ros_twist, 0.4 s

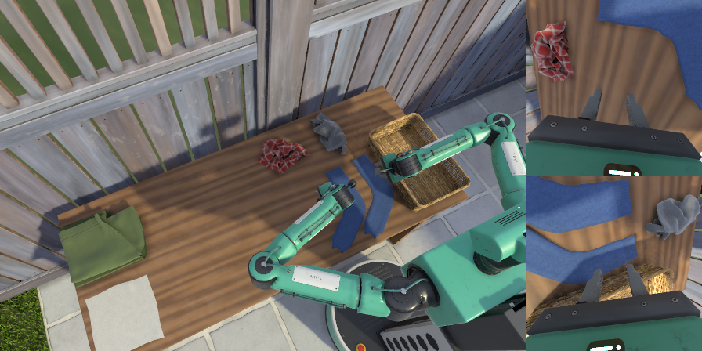R 527 -73 944, 40 0 -91, 91 0 40, 41. L 522 216 943, 40 1 -92, -92 -3 -40, 42. Base. Camera 119 675 2326, 39 -19 -90, -43 -90 1

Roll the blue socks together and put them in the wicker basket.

right_twist: {linear: {x: 0.071, y: -0.011, z: -0.052}, angular: {x: -0.07, y: 0.28, z: -0.02}}
right_gripper: {position: 0.044}
left_twist: {linear: {x: -0.095, y: -0.122, z: -0.052}, angular: {x: -0.09, y: 0.25, z: 0.41}}
left_gripper: {position: 0.043}
cmd_vel: {linear: {x: 0.000, y: 0.000}, angular: {z: 0.000}}
